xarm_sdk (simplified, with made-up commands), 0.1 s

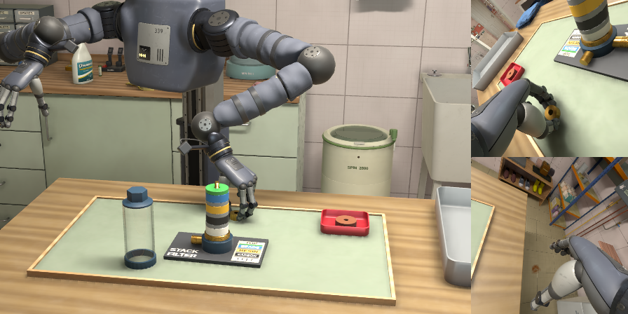R 594 8 241, 0 0 -100, 100 0 0, 96, tips 15 -12 123, 21 106 124, 4 106 125, -13 107 122, -28 104 102. L 364 471 26, 0 0 -100, -5 -100 0, 23, tips 15 -27 124, 24 -64 125, 6 -66 125, -10 -40 62, -21 -40 56. Base. Camera 1605 1353 693, -77 -55 -33, -58 81 0
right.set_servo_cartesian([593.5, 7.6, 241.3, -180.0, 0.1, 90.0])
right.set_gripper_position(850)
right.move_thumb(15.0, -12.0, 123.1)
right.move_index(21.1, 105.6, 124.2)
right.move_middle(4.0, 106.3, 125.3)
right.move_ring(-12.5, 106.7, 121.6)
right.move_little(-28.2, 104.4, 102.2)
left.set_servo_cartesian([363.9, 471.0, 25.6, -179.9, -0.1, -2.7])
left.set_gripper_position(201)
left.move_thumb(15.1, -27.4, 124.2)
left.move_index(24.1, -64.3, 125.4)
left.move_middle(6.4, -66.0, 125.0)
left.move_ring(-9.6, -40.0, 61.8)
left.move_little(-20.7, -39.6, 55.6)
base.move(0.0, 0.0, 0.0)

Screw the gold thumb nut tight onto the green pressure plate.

right.set_servo_cartesian([593.5, 7.5, 241.3, -180.0, 0.0, 90.0])
left.set_servo_cartesian([364.0, 471.2, 34.4, -179.9, -0.2, -2.7])
left.set_gripper_position(72)
left.move_thumb(16.9, -41.3, 119.9)
left.move_index(22.8, -55.1, 123.5)
left.move_middle(6.3, -58.9, 123.1)
left.move_ring(-9.6, -40.0, 58.8)
left.move_little(-20.7, -39.6, 53.6)
base.move(0.1, 0.0, 0.0)
